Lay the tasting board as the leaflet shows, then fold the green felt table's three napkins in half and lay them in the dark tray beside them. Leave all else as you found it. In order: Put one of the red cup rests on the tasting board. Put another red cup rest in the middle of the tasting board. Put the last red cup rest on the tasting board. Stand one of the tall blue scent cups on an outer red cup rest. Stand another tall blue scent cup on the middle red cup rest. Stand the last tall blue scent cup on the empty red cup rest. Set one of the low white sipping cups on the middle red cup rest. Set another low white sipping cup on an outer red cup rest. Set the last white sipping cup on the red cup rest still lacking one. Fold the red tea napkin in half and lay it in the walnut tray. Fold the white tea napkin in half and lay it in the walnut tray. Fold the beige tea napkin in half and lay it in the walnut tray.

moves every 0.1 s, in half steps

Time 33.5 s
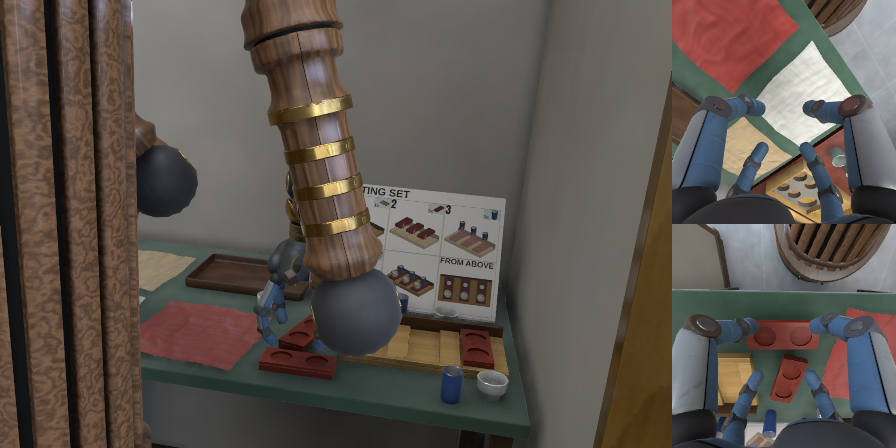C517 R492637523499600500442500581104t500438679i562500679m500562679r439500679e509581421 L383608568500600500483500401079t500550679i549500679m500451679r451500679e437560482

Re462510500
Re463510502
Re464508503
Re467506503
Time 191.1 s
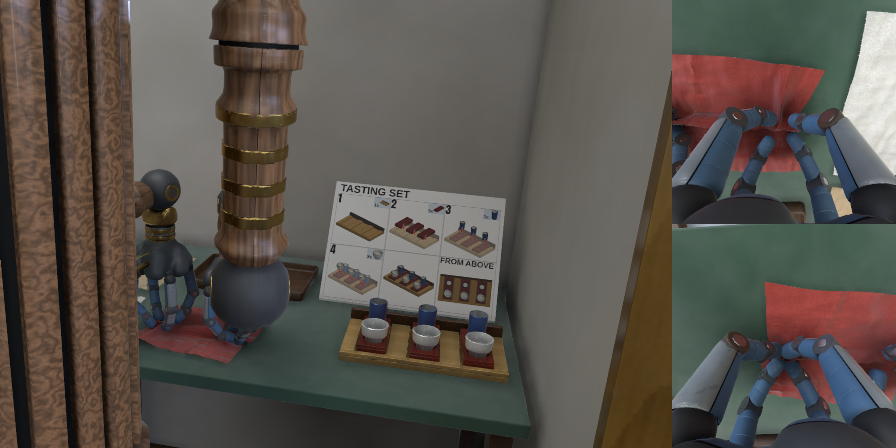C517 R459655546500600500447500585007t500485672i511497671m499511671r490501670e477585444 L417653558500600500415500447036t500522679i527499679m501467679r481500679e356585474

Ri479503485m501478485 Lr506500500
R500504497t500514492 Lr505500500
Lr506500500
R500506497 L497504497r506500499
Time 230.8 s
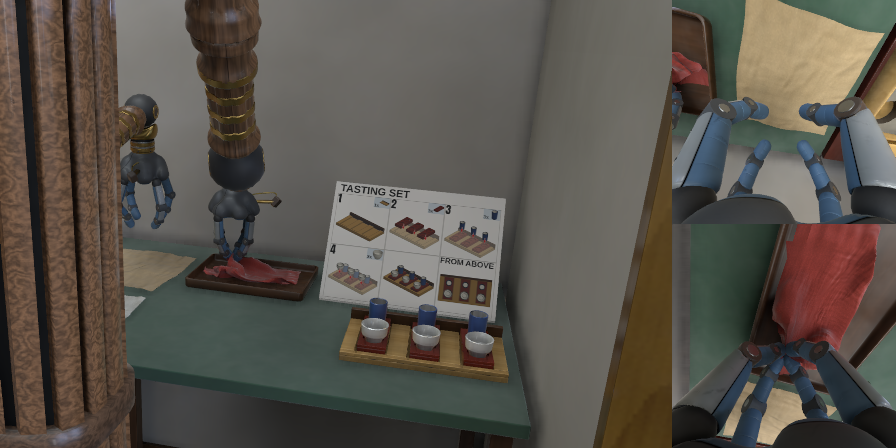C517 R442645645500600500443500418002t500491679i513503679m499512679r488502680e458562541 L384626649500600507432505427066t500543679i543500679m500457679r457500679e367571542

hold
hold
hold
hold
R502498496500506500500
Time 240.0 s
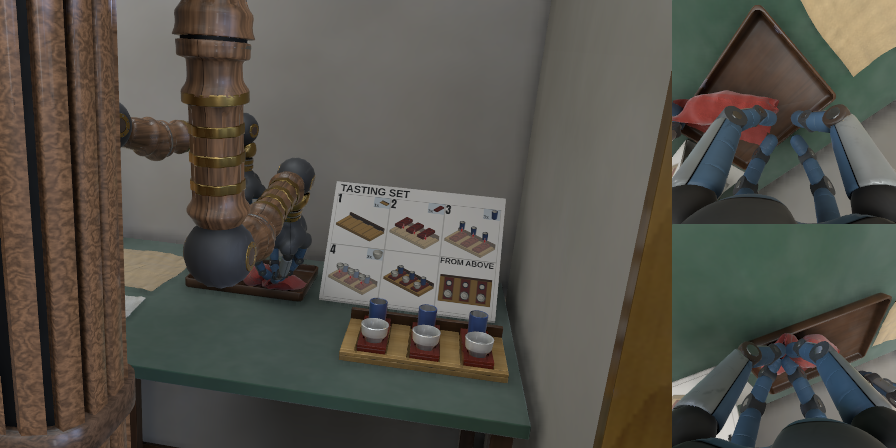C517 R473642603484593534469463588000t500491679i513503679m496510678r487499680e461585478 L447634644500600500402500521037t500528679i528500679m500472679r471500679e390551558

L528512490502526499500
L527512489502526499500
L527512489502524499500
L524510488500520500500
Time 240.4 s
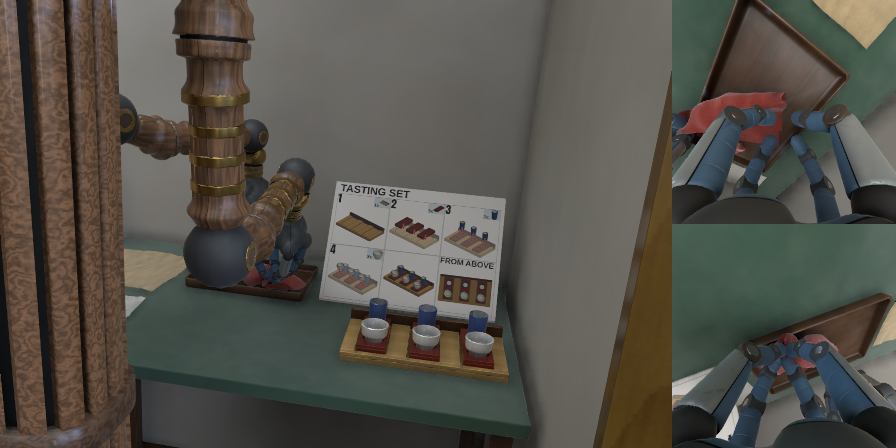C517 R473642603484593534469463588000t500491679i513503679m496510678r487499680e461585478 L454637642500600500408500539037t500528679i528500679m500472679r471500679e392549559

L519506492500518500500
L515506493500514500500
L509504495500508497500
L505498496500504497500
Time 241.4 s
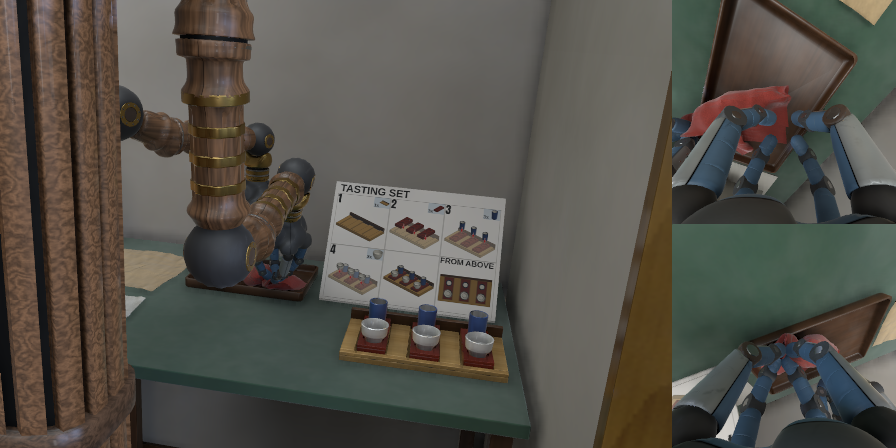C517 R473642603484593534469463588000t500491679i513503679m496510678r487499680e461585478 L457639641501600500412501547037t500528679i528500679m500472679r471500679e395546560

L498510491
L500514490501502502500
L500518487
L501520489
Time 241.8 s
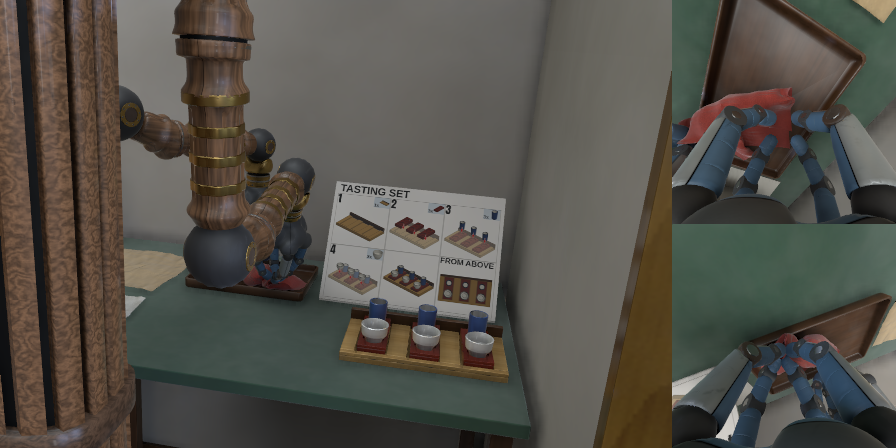C517 R473642603484593534469463588000t500491679i513503679m496510678r487499680e461585478 L458642640500600500412500548037t500528679i528500679m500472679r471500679e395546560

L498524488
L498522491
L497520493500502500500
L497516497
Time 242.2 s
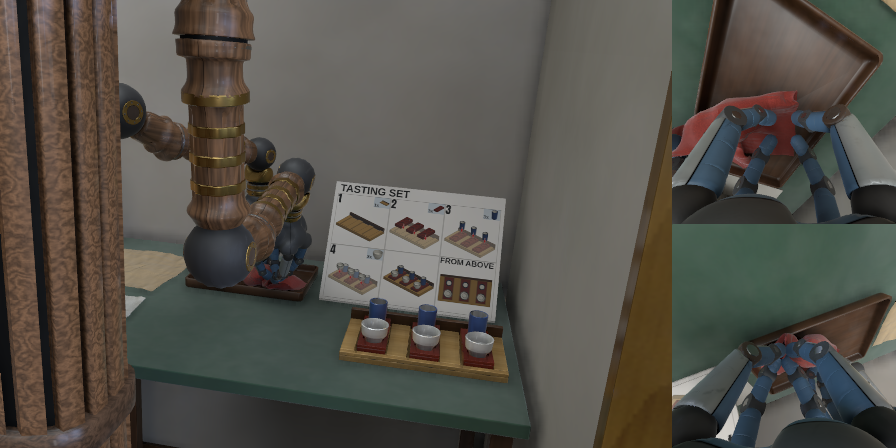C517 R473642603484593534469463588000t500491679i513503679m496510678r487499680e461585478 L458648638499600500413499549037t500528679i528500679m500472679r471500679e396544561

L497512497
L497506497
hold
L495498497
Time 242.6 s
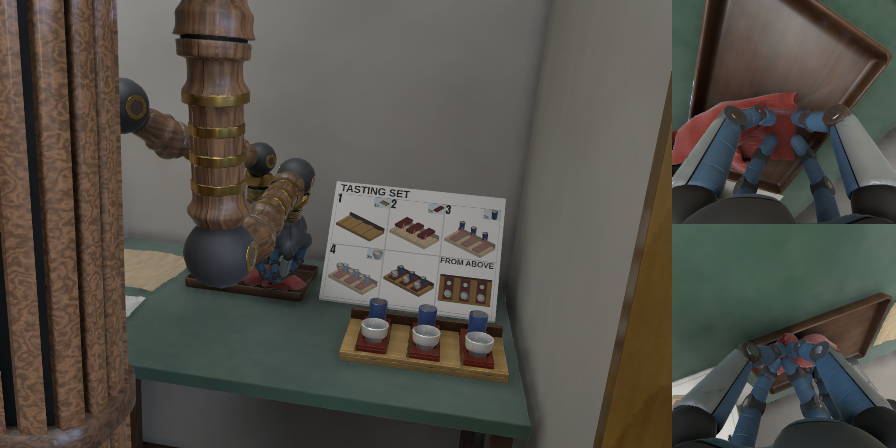C517 R473642604484593534469463588000t500491679i513503679m496510678r487499680e461585478 L458650638499600500413499549037t500528679i528500679m500472679r471500679e397542562

L495498497
hold
hold
hold
hold
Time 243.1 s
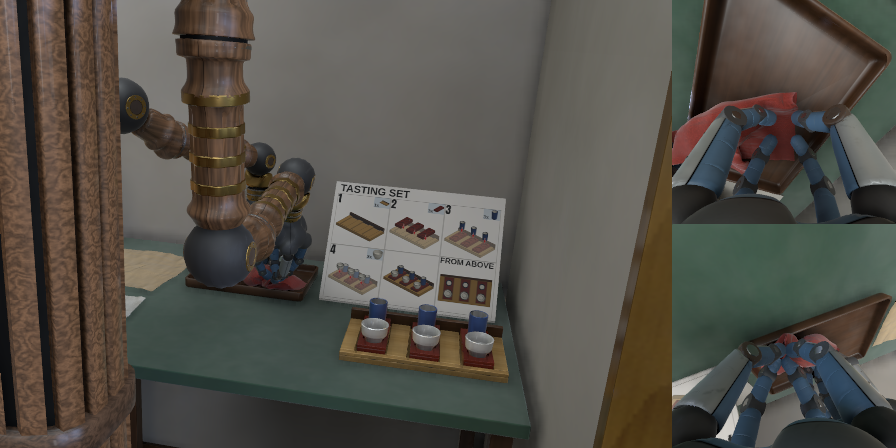C517 R473642603484593534469463588000t500491679i513503679m496510678r487499680e461585478 L458650638499600500413499549037t500528679i528500679m500472679r471500679e397542562

L496496495
hold
L496496495
hold
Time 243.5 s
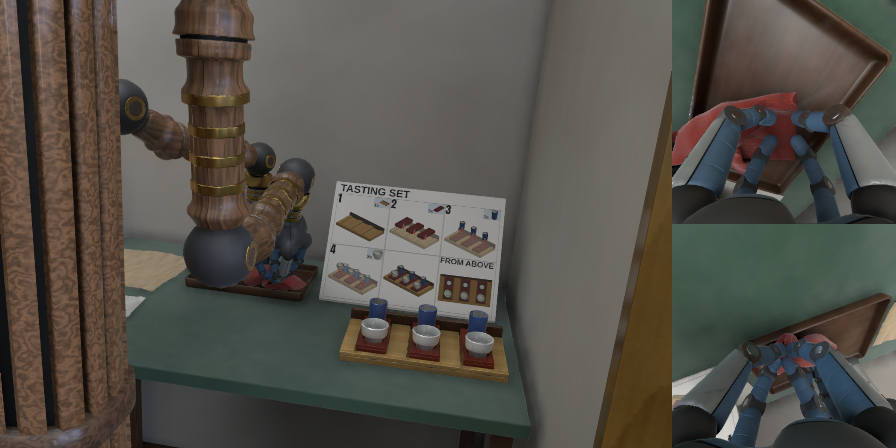C517 R473642603484593534469463588000t500491679i513503679m496510678r487499680e461585478 L458650638499600500413499549037t500528679i528500679m500472679r471500679e397543562

hold
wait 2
L497500497
L497502497
L495502497
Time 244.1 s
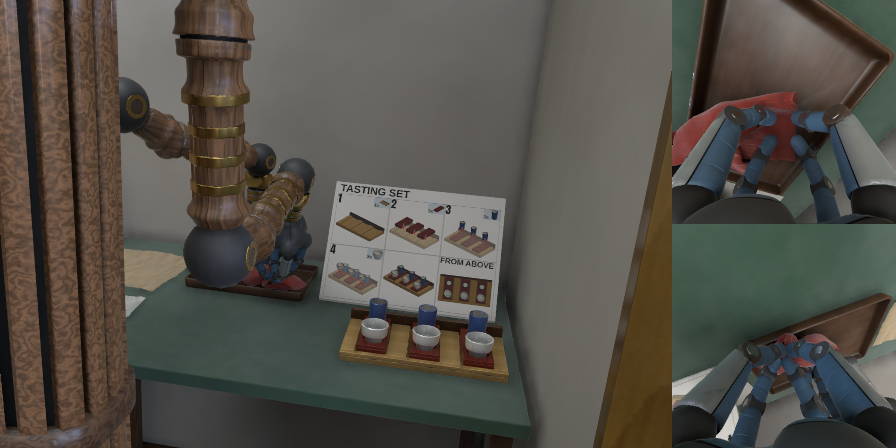C517 R473642603484593534469463588000t500491679i513503679m496510678r487499680e461585478 L458651638499600500413499549037t500528679i528500679m500472679r471500679e397542562

L495502497
L496502495
L497502497
L496504495
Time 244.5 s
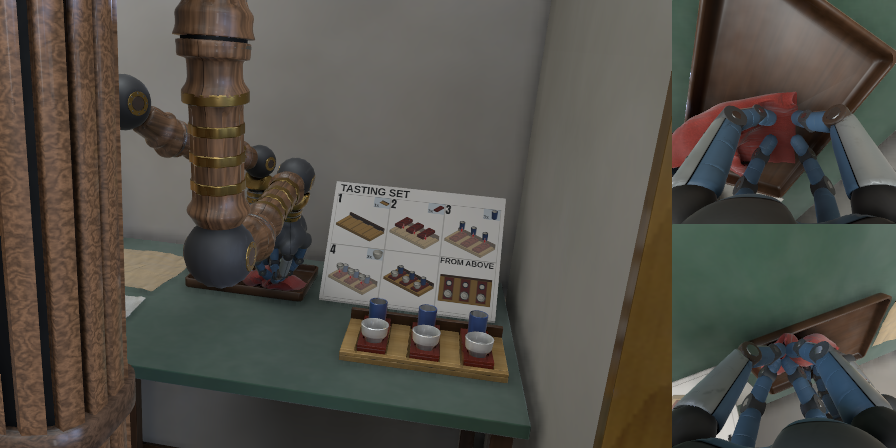C517 R473642603484593534469463588000t500491679i513503679m496510678r487499680e461585478 L458652638500600500413500549037t500528679i528500679m501472679r472500679e398541563

hold
Lm499499500
hold
Lm499498500
Li501500500m499498501
L496496495
L495494497
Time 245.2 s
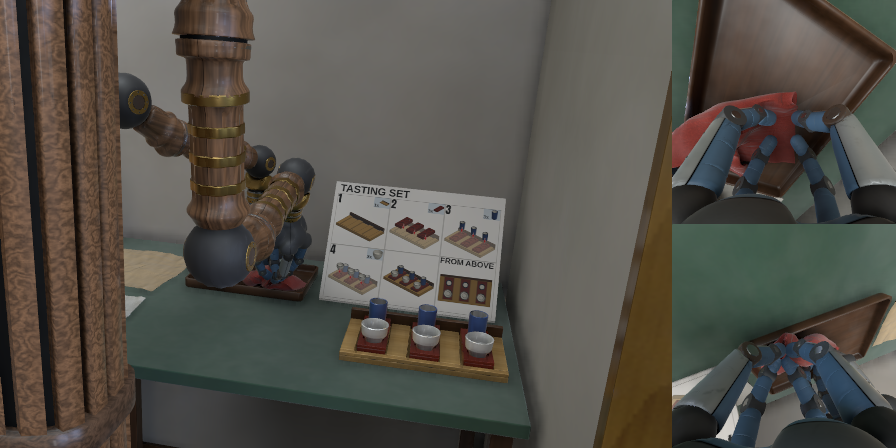C517 R473642603484593534469463588000t500491679i513503679m496510678r487499680e461585478 L458652638500600500413500549038t500528679i529500679m500471679r472500679e398540563

L495492494r499500501
L495490491r499500500
L496490488
L496494488m501501500
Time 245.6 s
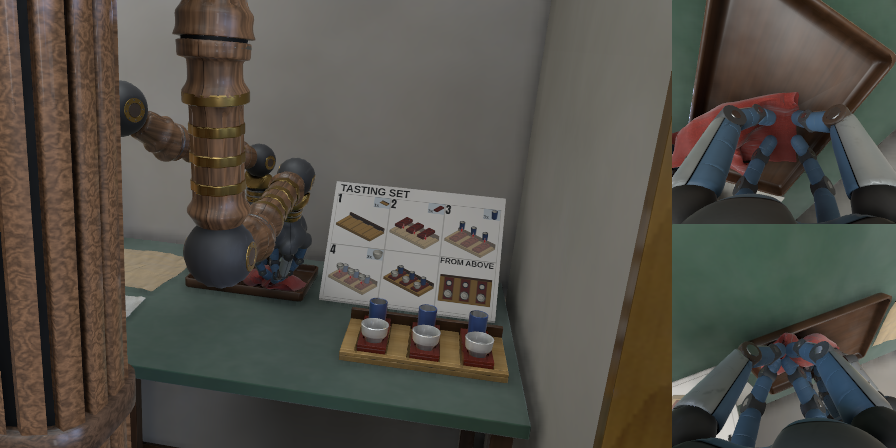C517 R473642603484593534469463588000t500491679i513503679m496510678r487499680e461585478 L458650637499600500413499549039t500528679i529500679m499470679r471500679e396544561

L495498491
L497504493
L496504495
L497500497
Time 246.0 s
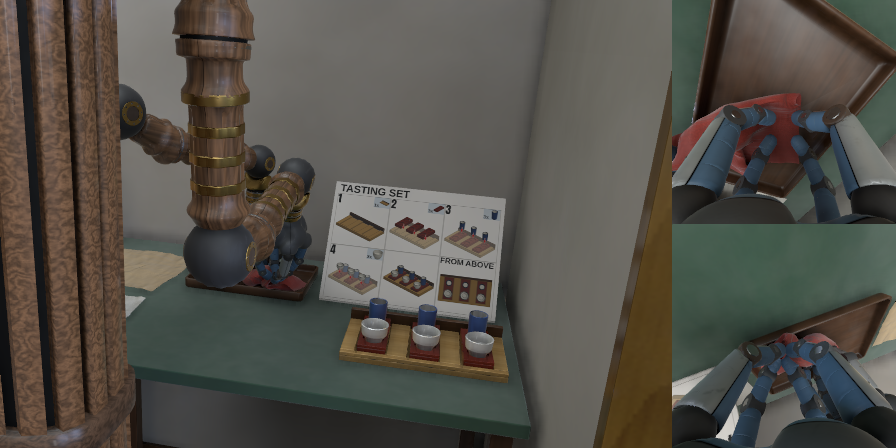C517 R473642603484593534469463588000t500491679i513503679m496510678r487499680e461585478 L458651636499600500413499549038t500528679i529500679m500471679r471500679e396545560

hold
hold
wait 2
L496500498
L496502498
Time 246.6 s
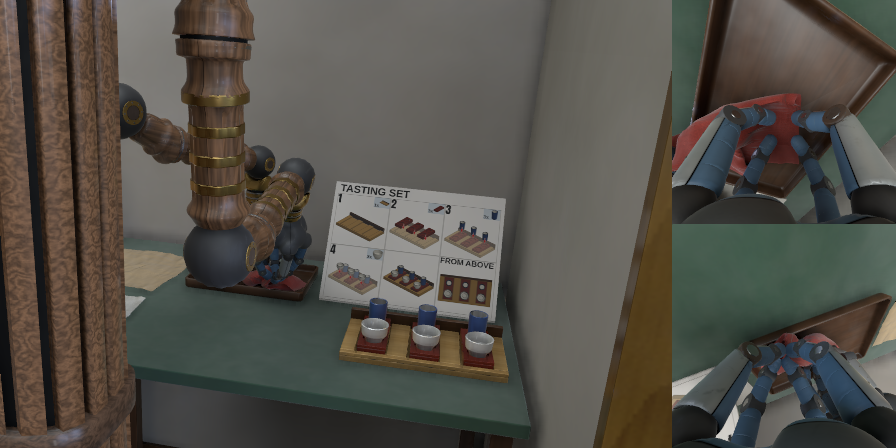C517 R473642603484593534469463588000t500491679i513503679m496510678r487499680e461585478 L458652636500600500413500549037t500528679i529500679m501472679r471500679e396545560

L496504495
Lm499499500
Lt500501500
Lr500500501
L495502497499498498500
Lt500501501i500500501
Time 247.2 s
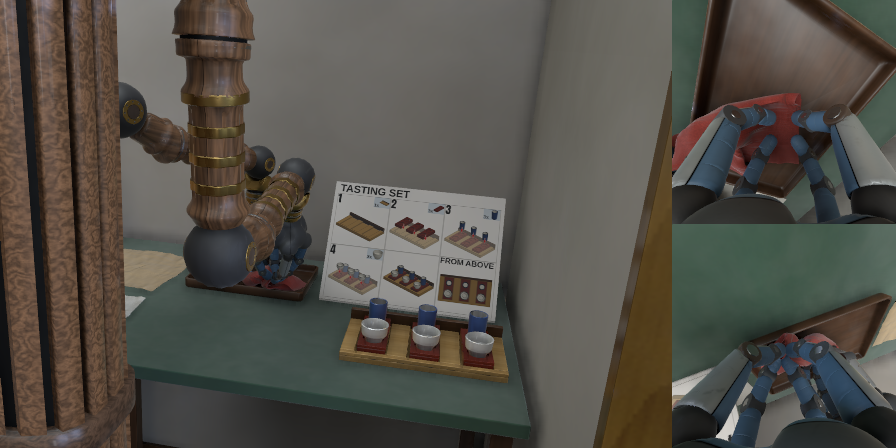C517 R473642603484593534469463588000t500491679i513503679m496510678r487499680e461585478 L458652637500600500413500549037t500528678i529500679m500472679r472500679e396544560

L495502494500500500500
L495502494
hold
Lt500495500i495500500m500504500r505500500
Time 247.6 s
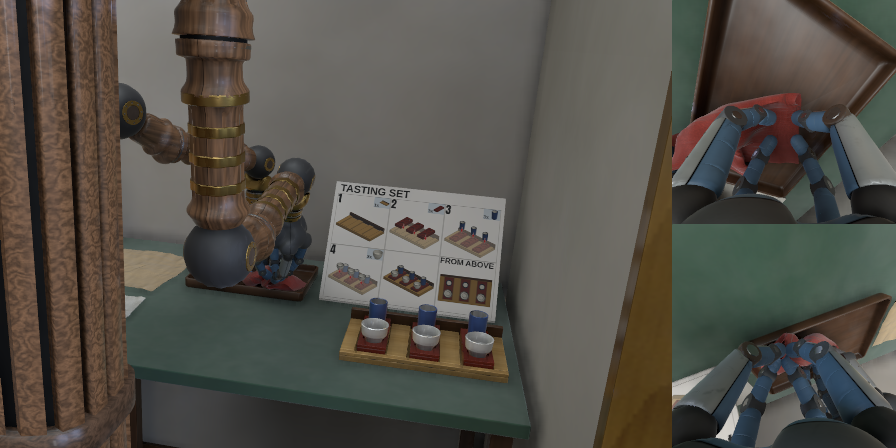C517 R473642603484593534469463588000t500491679i513503679m496510678r487499680e461585478 L458652637500600500413500549038t500528679i528500679m500471679r472500679e396545560

hold
Lt500495500i494500500m500505500r506500500
Lt500495500i494500500m500505500r506500500
Lt500495500i494500500m500505500r505500500
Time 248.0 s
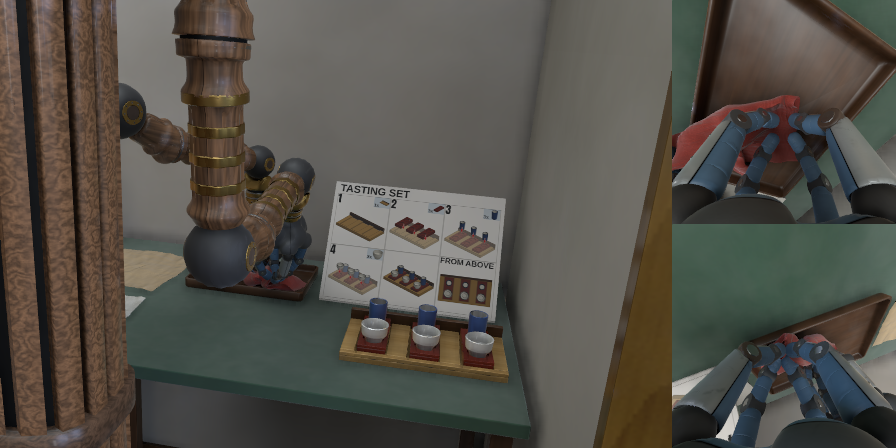C517 R473642603484593534469463588000t500491679i513503679m496510678r487499680e461585478 L458652637500600500413500549025t500522679i522500679m500477679r479500679e396545560

Lt500495500i494500500m500505500r506500500
Lt500495500i494500500m500505500r506500500
Lt500495500i494500500m500505500r506500500
L495502494t500494499i493500499m500506499r506501499
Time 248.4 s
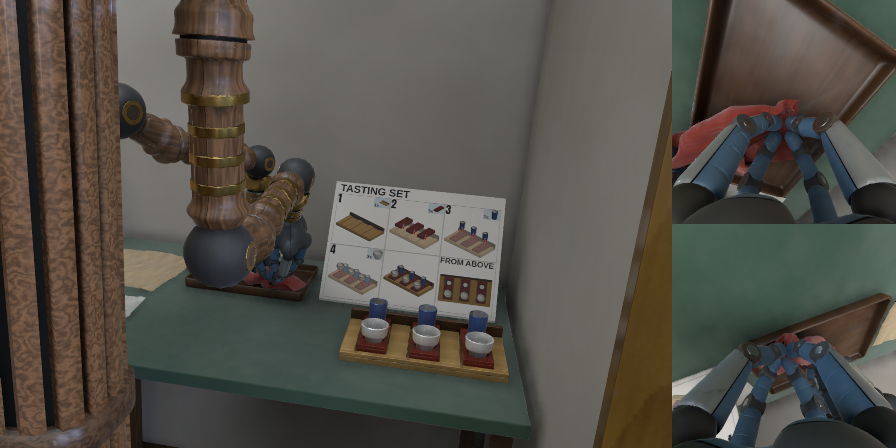C517 R473642603484593534469463588000t500491679i513503679m496510678r487499680e461585478 L458651637500600500413500549015t500517680i516499680m500483679r484499680e396545560

Lt500494499i493501499m500506500r507501499
L496502495t500494499i493501499m500505500r506501499
Lt500500499i494500500m500505500r507501499
Lt500500499i493500501m500506499r501501499
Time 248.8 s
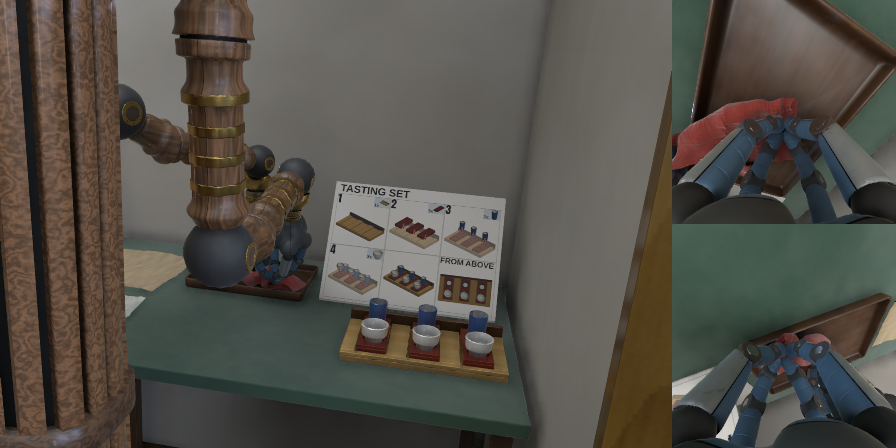C517 R473642603484593534469463588000t500491679i513503679m496510678r487499680e461585478 L458651637500600500413500549008t500514679i511500681m500487680r488499681e396545560

Li492500500m500507499
Lm500509500
L495504497i498499497m501510500
L495504497i496499497m501511498r503500499
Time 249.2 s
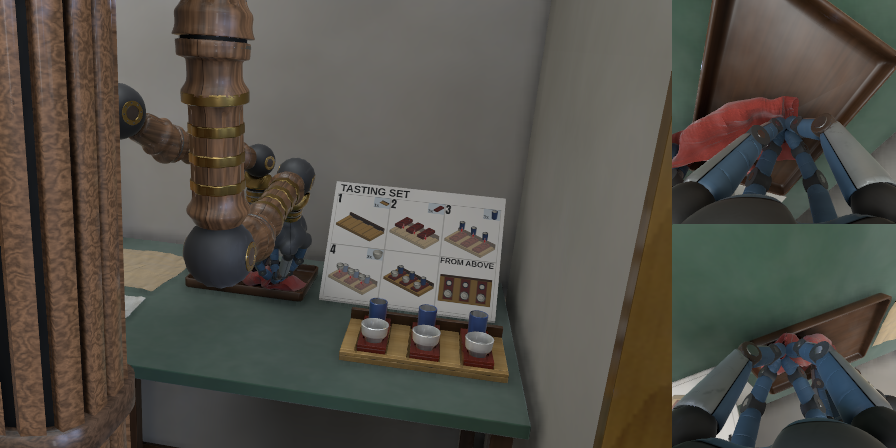C517 R473642603484593534469463588000t500491679i513503679m496510678r487499680e461585478 L458651636500600500413500549006t500515679i509502682m499490683r487501680e396545560

Lt500488493i478498488m501520485r518499490
L493504495t500478486i462498476m501534472r531499478
L493502495t500473481i453497465m501542461r540498468
Li454498464m501542463r537498470
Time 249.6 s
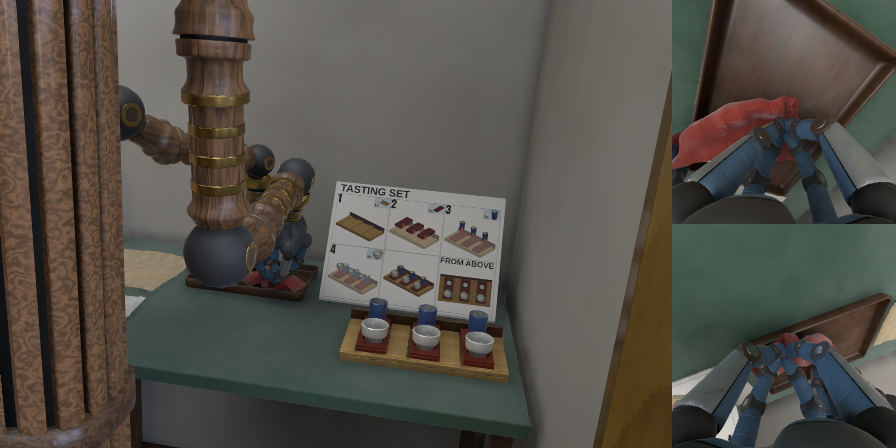C517 R473642604484593534469463588000t500491679i513503679m496510678r487499680e461585478 L458651636500600500413500549002t500512678i506501682m499491681r491501677e396546559

hold
hold
L496502495
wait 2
L495504497
hold
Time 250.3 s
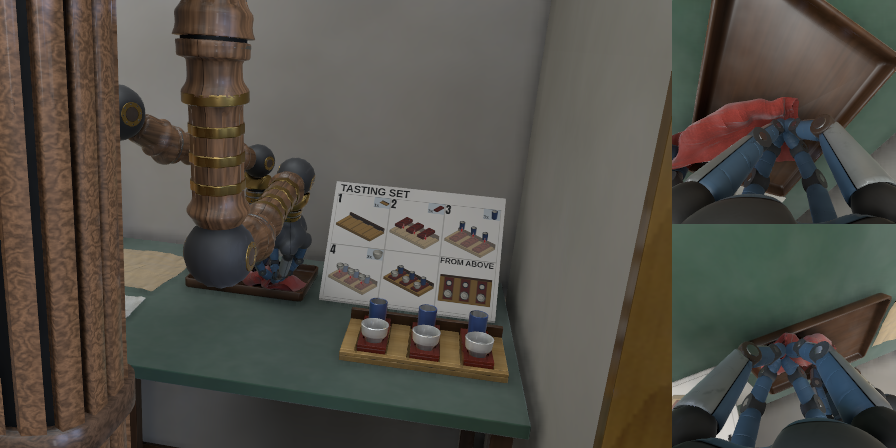C517 R473642603484593534469463588000t500491679i513503679m496510678r487499680e461585478 L458651636500600500413500549002t500512677i506501682m499491681r491501677e396545560

hold
L496502495
hold
hold
L496504495
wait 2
L495502497
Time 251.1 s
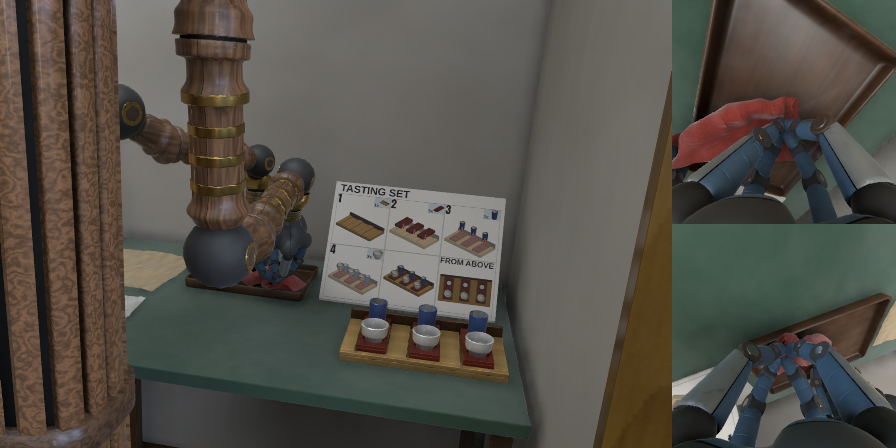C517 R473642603484593534469463588000t500491679i513503679m496510678r487499680e461585478 L458651636500600500413500549002t500512677i506501682m499491681r491501677e396545560

hold
hold
hold
L497498497
L496498495
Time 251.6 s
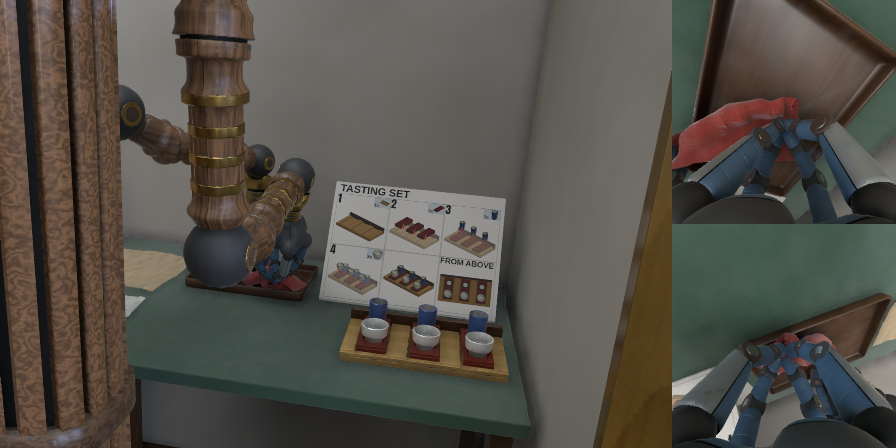C517 R473642603484593534469463588000t500491679i513503679m496510678r487499680e461585478 L458651636500600500413500549002t500512677i506501682m499491681r492501677e396545560

L496496495
L495490497
L496486498
L497484497
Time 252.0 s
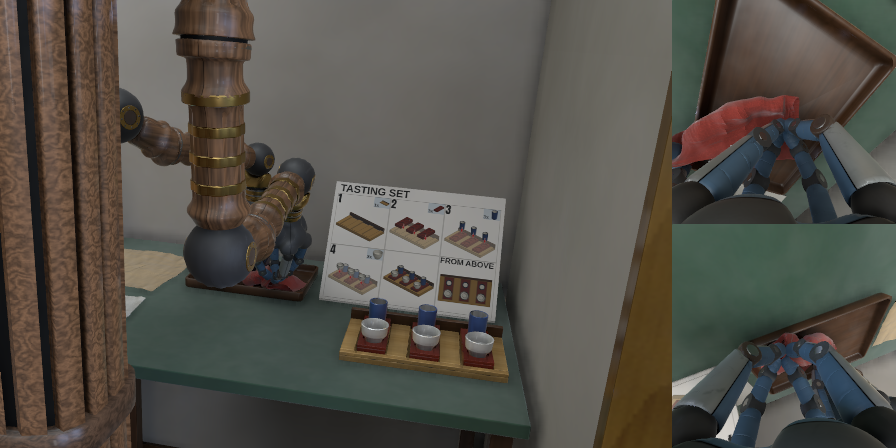C517 R473642603484593534469463588000t500491679i513503679m496510678r487499680e461585478 L458650636500600500413500549002t500512677i506501682m499491681r491501677e395547559

L497482497m501543464
L496480495
L497482497t500498502i495499498m501508499r502499502
Li498499498m501505499
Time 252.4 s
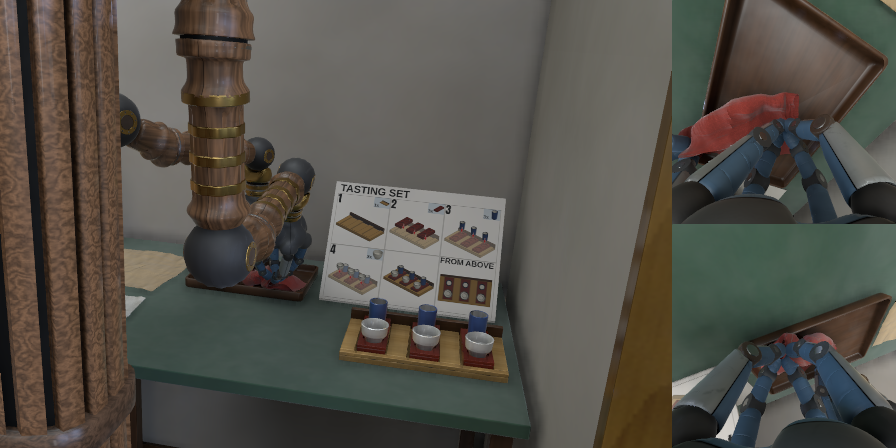C517 R473642603484593534469463588000t500491679i513503679m496510678r487499680e461585478 L458646636500600500413500549003t500512678i507501682m499490682r491501678e394549557

L497496500t500496501i498499497m501504497r503499501
Lt500494497i493499494m501509493r507499497
Lt500493496i491500493m501511492r509499495
hold
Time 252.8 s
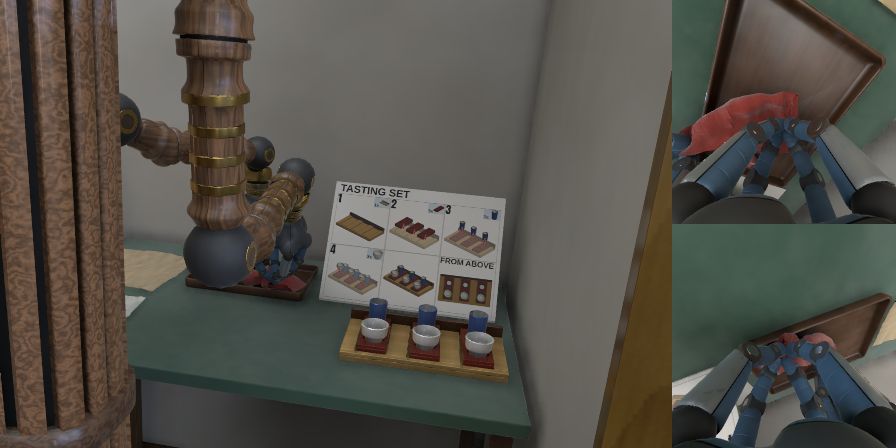C517 R473642604484593534469463588000t500491679i513503679m496510678r487499680e461585478 L458646636500600500413500549005t500512680i510500681m500488682r490500681e394549557

L497494497t500499498i496500496m500506495r503500497
L499488498t500512499i513500499m500490498r487500499
L499486498t500522499i526501500m500476498r473500500
L499486498t500525500i528500500m501474501r479499499
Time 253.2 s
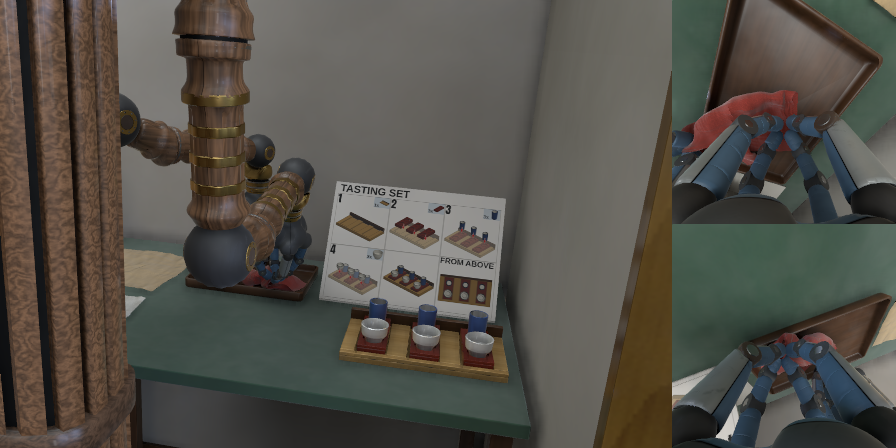C517 R473642603484593534469463588000t500491679i513503679m496510678r487499680e461585478 L458644636500600500413500549023t500523679i519500679m500480679r481500679e394549557

L497490497t500517500i521500500m500480500r479499500
Li510500499r489500500
hold
hold
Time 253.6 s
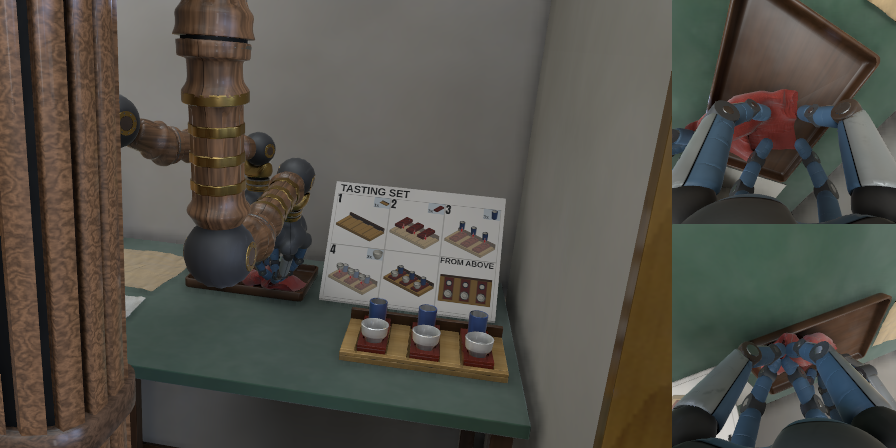C517 R473642603484593534469463588000t500491679i513503679m496510678r487499680e461585478 L458643636500600500413500549059t500540679i539500679m500461679r461500679e394549557

hold
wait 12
L499498498
hold
hold
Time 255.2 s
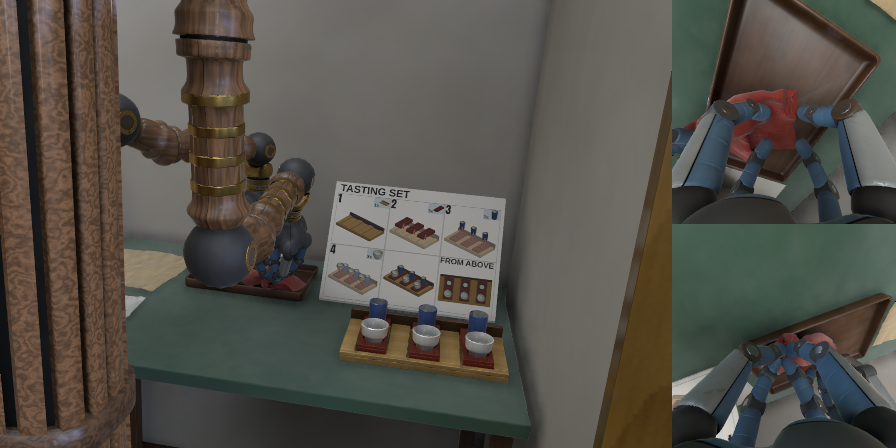C517 R473642603484593534469463588000t500491679i513503679m496510678r487499680e461585478 L458643636500600500413500549060t500540679i540500679m500460679r460500679e394549557

L496500495t500498500i499500500m500502500r502500500
L498502491500502500500t500497499i496500499m500505499r504500499
L499504486t500494498i491500497m500509497r509500497
L497506484500502500500t500499500i499500500m500500499r501500500
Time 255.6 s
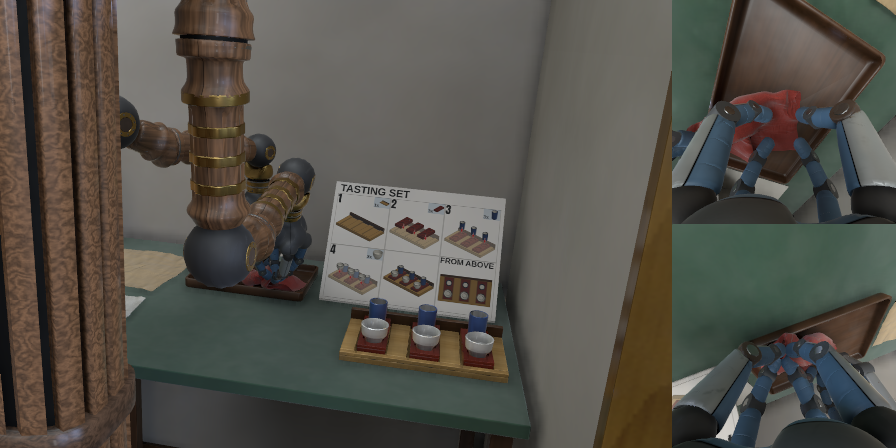C517 R473642603484593534469463588000t500491679i513503679m496510678r487499680e461585478 L458644635500600500413500549050t500535678i534500677m500466678r466500678e394550556

L497514484500502500500t500501501m500497501r498500501
L498520488
L498520494m500498501
L497516497
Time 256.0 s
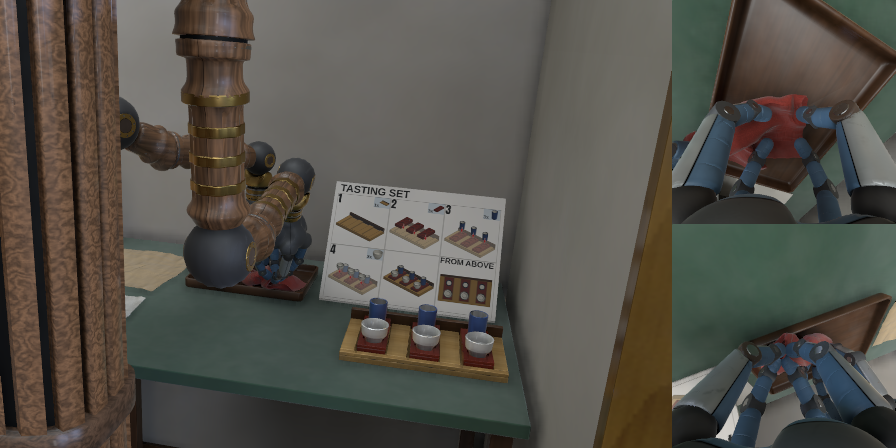C517 R473642603484593534469463588000t500491679i513503679m496510678r487499680e461585478 L459649633500600500413500550055t500537679i537500679m500462679r463500679e394550555

L497510497
L497508497
hold
hold
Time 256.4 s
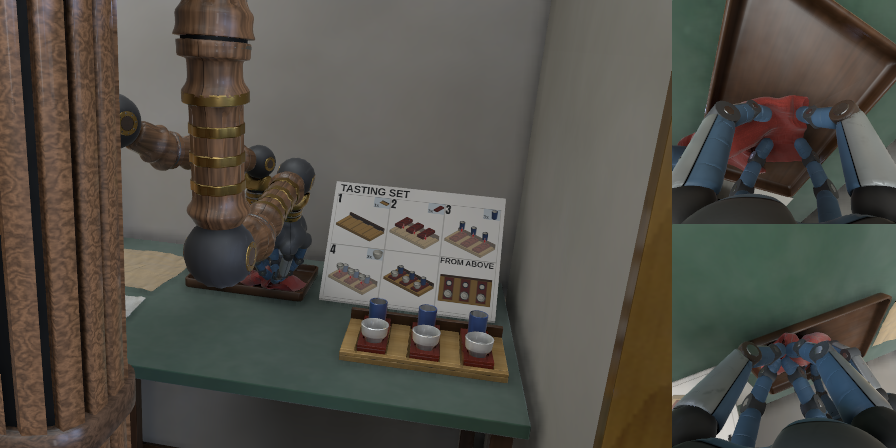C517 R473642603484593534469463588000t500491679i513503679m496510678r487499680e461585478 L459651633500600500413500550055t500537679i537500679m500462679r463500679e395549556

hold
L496498498
L496502498
L497506497
L497504497
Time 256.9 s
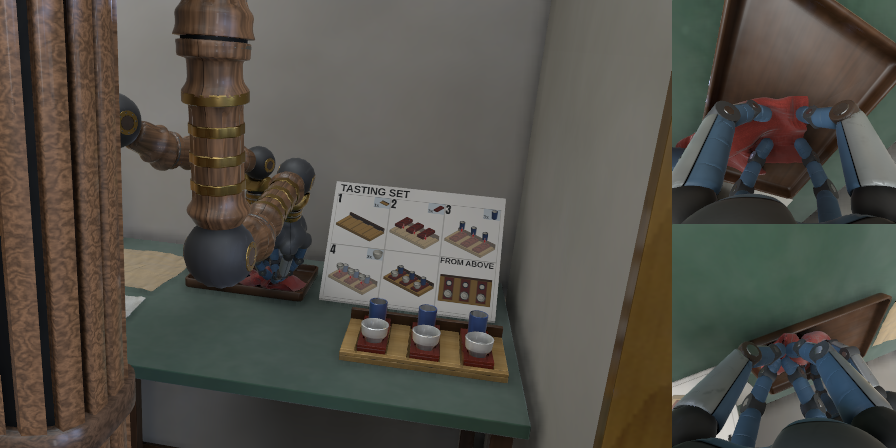C517 R473642603484593534469463588000t500491679i513503679m496510678r487499680e461585478 L458652633500600500413500550055t500537679i537500679m500462679r463500679e395549557

L497504497
L497506497t500501500r499500500
hold
hold
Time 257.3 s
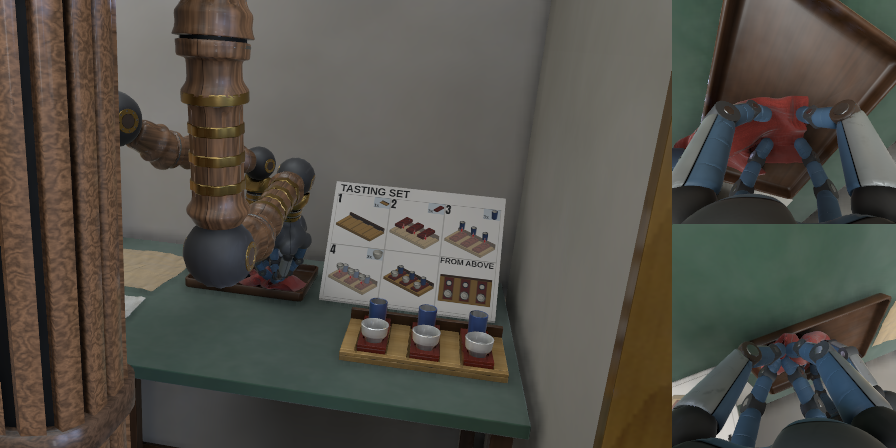C517 R473642603484593534469463588000t500491679i513503679m496510678r487499680e461585478 L459652633500600500413500550055t500537679i537500679m501463679r463500678e395548557

hold
Lt500496500i496500500m499504500r504500500
L495504497
Lt500496500i495500500m500504500
Lt500496500i495500500m500504500r504500500
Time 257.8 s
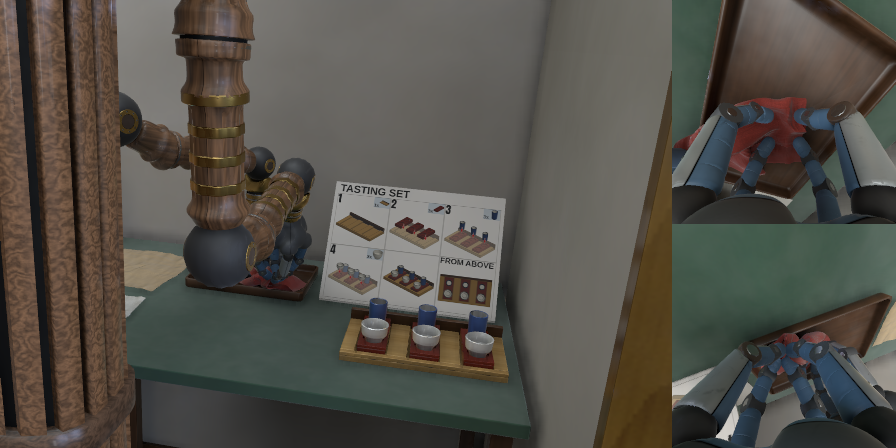C517 R473642604484593534469463588000t500491679i513503679m496510678r487499680e461585478 L459652633500600500413500550047t500533678i533500679m500467678r467500678e395548557

Li495500500m500504500
Lt500496501i495500500m500504501r504500501
Lt500496501i495500500m500504501r504500501
L496504495t500496500i495500500m500504500r504500500
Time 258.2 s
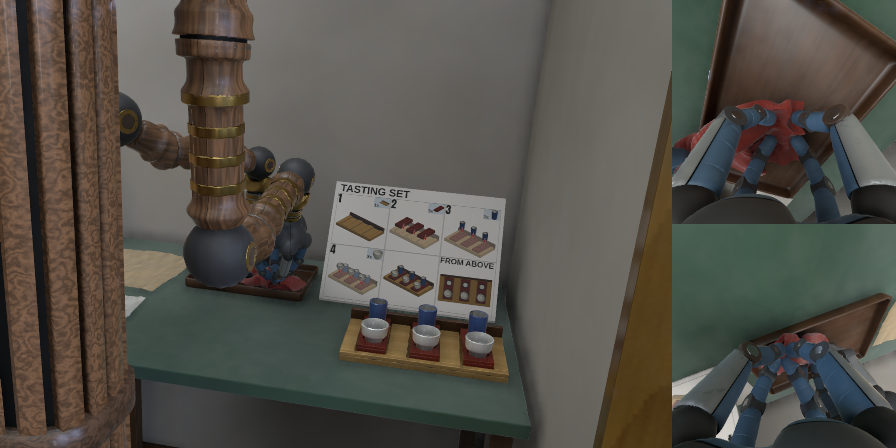C517 R473642603484593534469463588000t500491679i513503679m496510678r487499680e461585478 L459652633500600500413500550037t500528679i528500679m500471679r472500679e395548557

Lt500495500i495500500m500505500r505500500
Lt500495500i494500500m500505500r505500500
Lt500496500i494500500m500505500r504500500
Lt500495500i494500500m500505500r505500500
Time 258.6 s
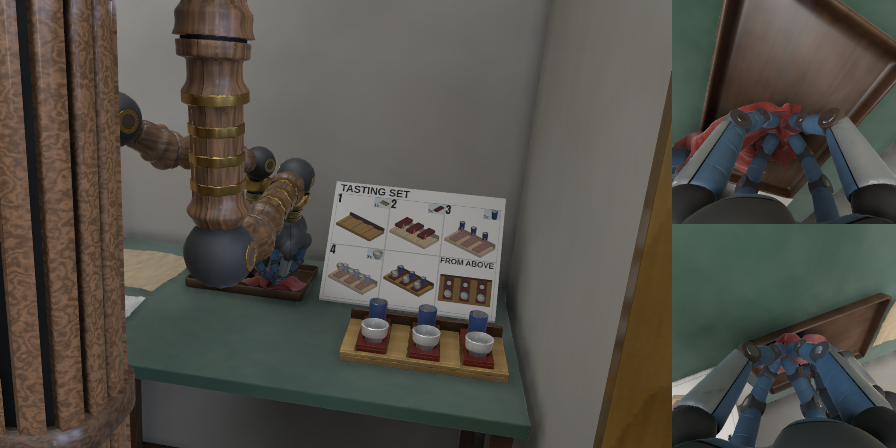C517 R473642603484593534469463588000t500491679i513504679m496510678r487499680e461585478 L459652633500600500413500550027t500522679i522500679m500476679r477500679e395548557

Lt500496500i494500500m500505500r505500500
Lt500495500i494500499m500503499
Lt500495500i493500499m500501499r505499500
L495504497t500495500i493500499m500500499r505499500
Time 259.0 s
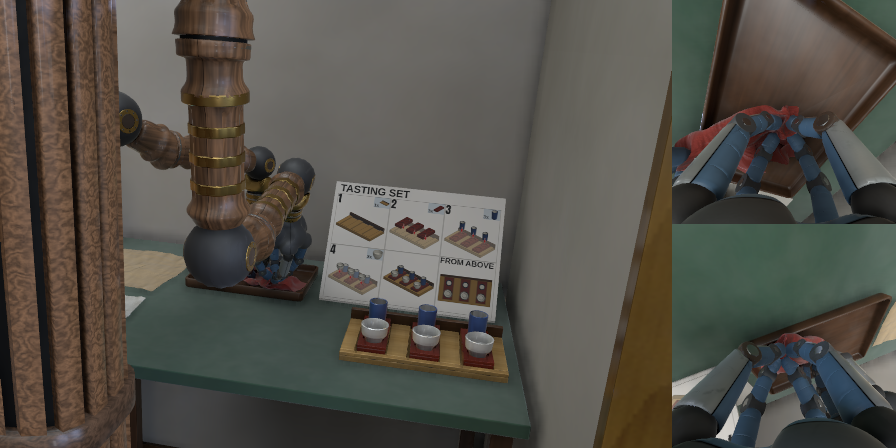C517 R473642603484593534469463588000t500491679i513504679m496510678r487499680e461585478 L459652633500600500413500550020t500516679i517500680m500477679r481501679e395548557

L495504497t500495500r505499500
Lt500495500i493500499r501499500
Lt500494499i498501499
Lt500494497i490501495m500509496r510500496
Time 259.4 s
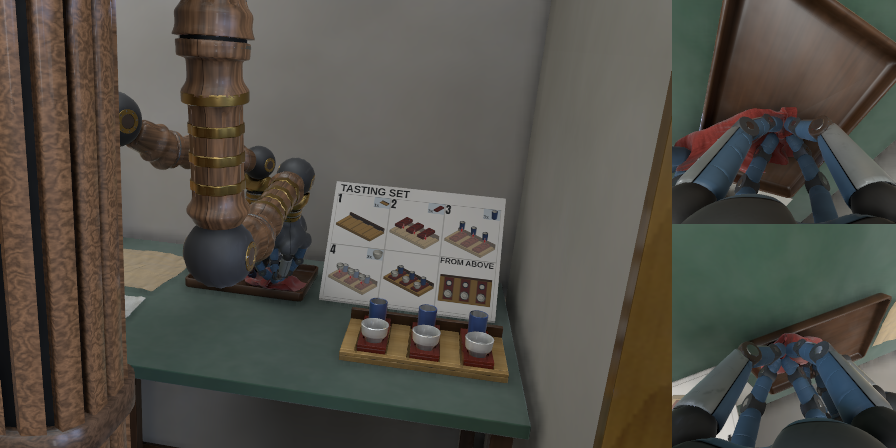C517 R473642603484593534469463588000t500491679i513504679m496510678r487499680e461585478 L459651633500600500413500550018t500513680i514498680m500475680r482500680e395548557

Lt500484489i475502484m500525486r526500485
Lt500475483i463502473m500537476r538501474
Lt500473481i461503469m500537474r540501470
Lt500474482m500533476r538502471
Lt500475482i462503470
hold
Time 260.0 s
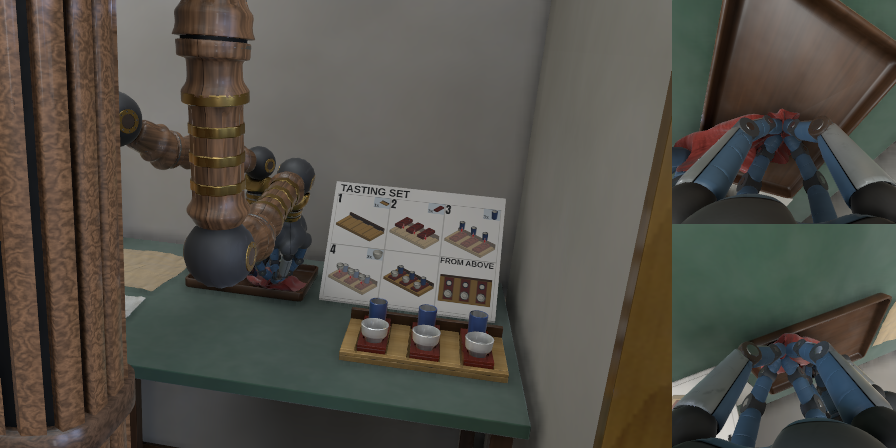C517 R473642603484593534469463588000t500491679i513504679m496510678r487499680e461585478 L459652633500600500413500550007t500510678i511497678m500483676r486498678e395548557

hold
hold
hold
L495506497
hold
hold
L496504495
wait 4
L495506497
hold
hold
L495504497
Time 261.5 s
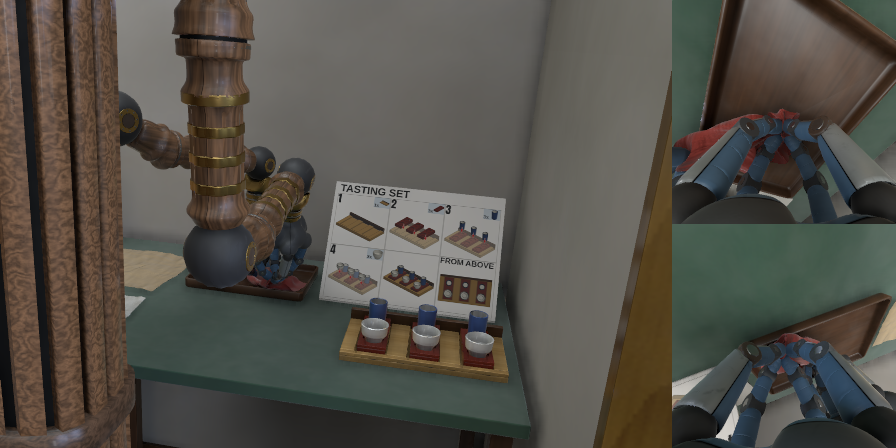C517 R473642603484593534469463588000t500491679i513504679m496510678r487499680e461585478 L459652633500600500413500550007t500510678i511497678m500483676r486498678e395548557

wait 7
L497500497
L496500495
L495500497
L495496497
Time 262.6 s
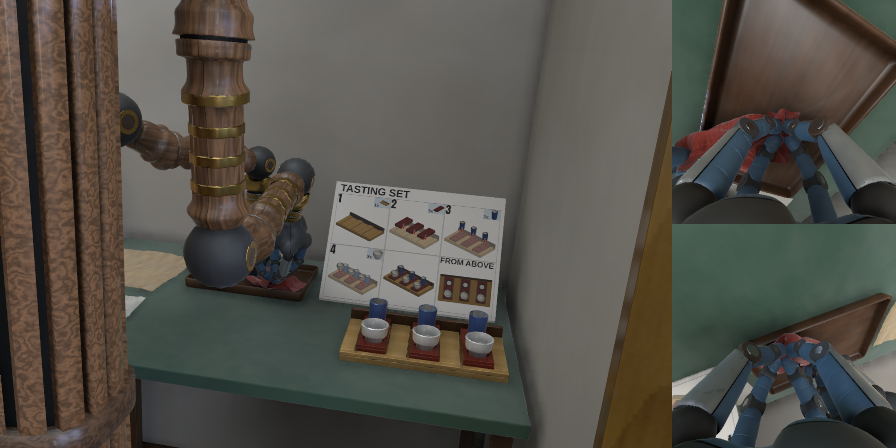C517 R473642604484593534469463588000t500491679i513504679m496510678r487499680e461585478 L459651633500600500413500550007t500510678i511497678m500483676r487498678e395549557

L495492497
L495488497
L497484497
L497482497
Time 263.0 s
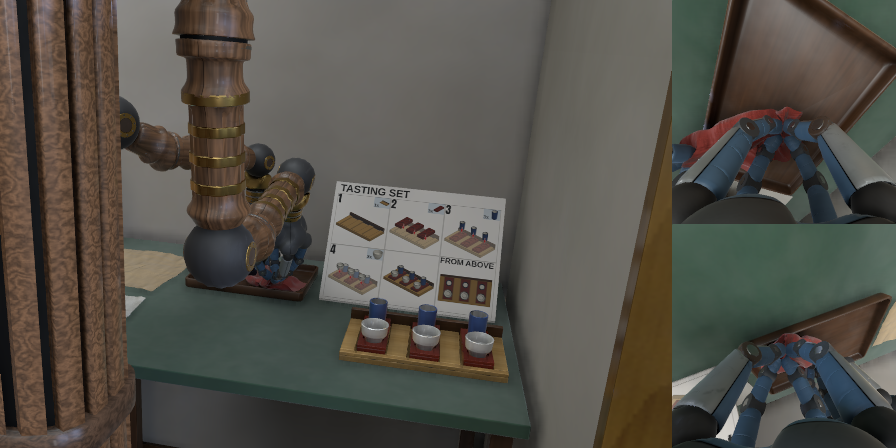C517 R473642603484593534469463588000t500491679i513503679m496510678r487499680e461585478 L458649633500600500413500550007t500510678i511497678m500484676r487498678e394550556

L497480497
L497478497
L499476498
L497476500
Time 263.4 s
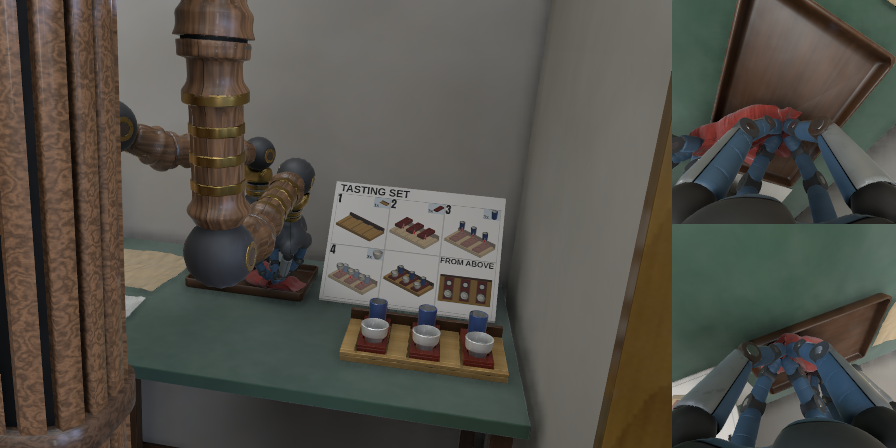C517 R473642603484593534469463588000t500491679i513503679m496510678r487499680e461585478 L459645633500600500413500550007t500510678i511497678m500484676r487498678e393552554

L496476498
L496476498
L497480497
L497484497
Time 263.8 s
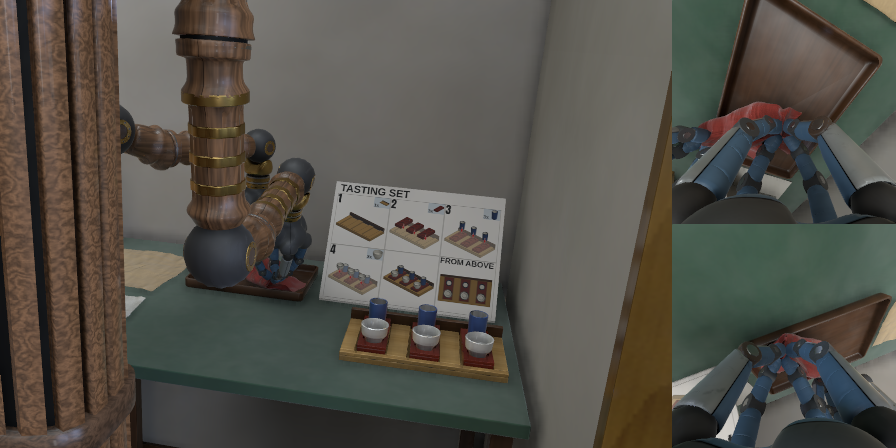C517 R473642603484593534469463588000t500491679i513503679m496510678r487499680e461585478 L458641633500600500413500550007t500510678i511497678m500484676r487498678e392553553

L499490498
hold
hold
hold
hold
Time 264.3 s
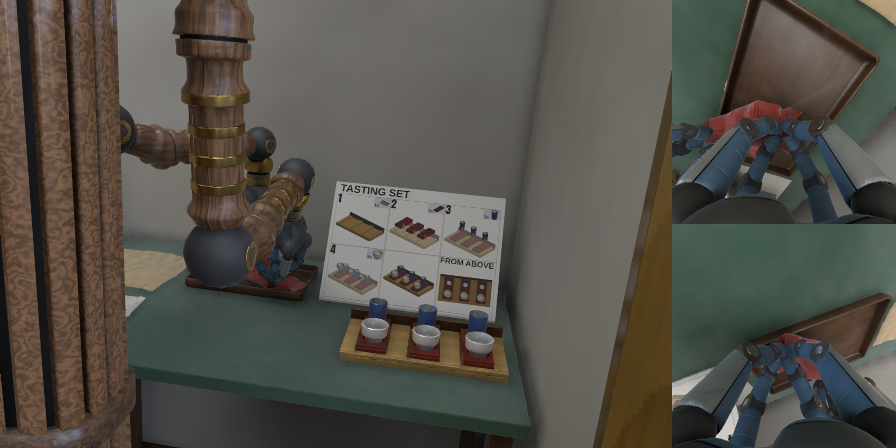C517 R473642604484593534469463588000t500491679i513503679m496510678r487499680e461585478 L458640633500600500413500550007t500510678i511497678m500484676r487498678e392553553

R498492501499500498500 L494492499499498498500
R498486504497500500500 L492488499497494497500
R499480508494500499500 L488482502496488498500
R500474510490500498500 L487478503495484497500
